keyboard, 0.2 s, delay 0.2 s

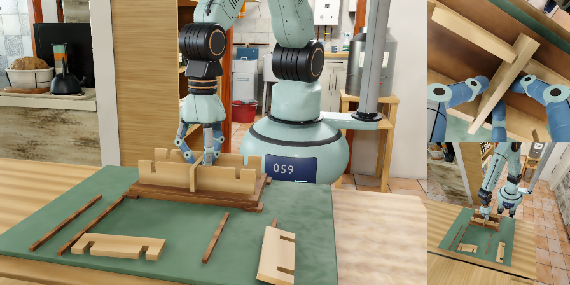R -23 282 841, -1 100 0, 97 1 -24, 26, tips 0 -22 147, 18 11 146, -18 11 147. Base. Camera 358, 0 27 96, 100 0 0

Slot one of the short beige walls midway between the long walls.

> a1 r17 s1 e1 z3 thumb 0 -3 0 index 2 1 0 middle -3 1 0
